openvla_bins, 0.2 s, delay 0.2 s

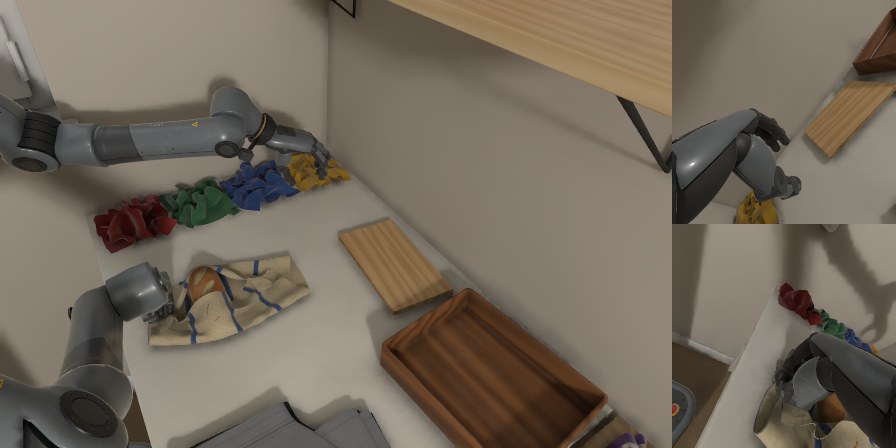R -357 181 901, -4 74 67, -31 -64 70, 0, tips 17 43 121, 24 56 123, 6 56 122, -13 54 121. L -66 -105 1007, 15 66 74, -95 29 -7, 49, tips 17 -14 123, 27 -79 124, 6 -80 124, -16 -80 121. Camera 740, 3 -77 -64

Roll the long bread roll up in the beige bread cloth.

130 120 122 127 132 131 0 129 136 124 127 123 127 128 126 127 128 128 128 128 128 128 128 128 128 131 128 128 128 128 128 128 128 128 128 128 128 128
